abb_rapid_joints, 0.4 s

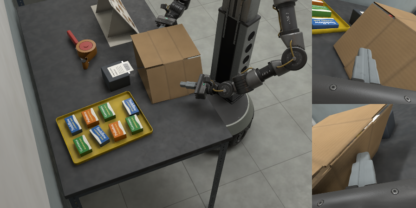R joints -2 38 -86 112 69 -6 24, 345 -178 119, 95 25 -19, 23 -96 -15, 0. L joints 23 45 -65 87 -3 25 46, 493 163 112, 45 -87 -19, -86 -48 15, 0. Torso joints 873. Base. Camera 1375 974 1397, -42 -48 -77, -74 68 -2
T_ROB_R: MoveAbsJ [-1.9,37.6,-86.0,111.5,69.5,-6.1,24.3], vmax, fine, tool0;
T_ROB_R: g_MoveTo 0.0;
T_ROB_L: MoveAbsJ [23.0,45.0,-65.4,86.6,-3.1,24.9,46.3], vmax, fine, tool0;
T_ROB_L: g_MoveTo 0.0;
Set_torso [873.4];
Set_base [0.0,0.0,0.0];

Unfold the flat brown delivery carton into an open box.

T_ROB_R: MoveAbsJ [-0.4,31.4,-84.2,112.2,68.1,-10.1,18.4], vmax, fine, tool0;
T_ROB_L: MoveAbsJ [22.8,44.9,-65.4,87.0,-3.0,24.4,46.2], vmax, fine, tool0;
